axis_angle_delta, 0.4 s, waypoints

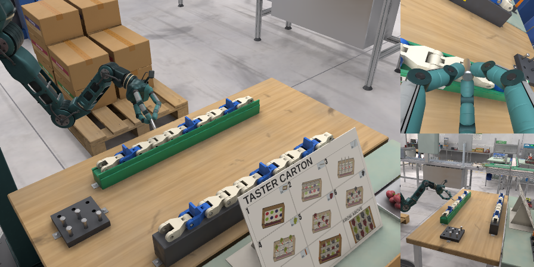R 386 -409 131, -18 -89 -42, -98 19 1, 10, tips 0 -13 152, 12 7 153, -12 7 152. Base. Camera -152 -1472 921, 46 66 -59, 80 -60 -4

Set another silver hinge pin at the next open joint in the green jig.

position: 10.8 4.0 -4.1; rotation: -0.81 0.37 0.44 19.6; gripper: 0.0; thumb: 0.0 0.9 -0.4; index: -1.4 -0.9 -0.8; middle: 1.1 -0.5 -0.6
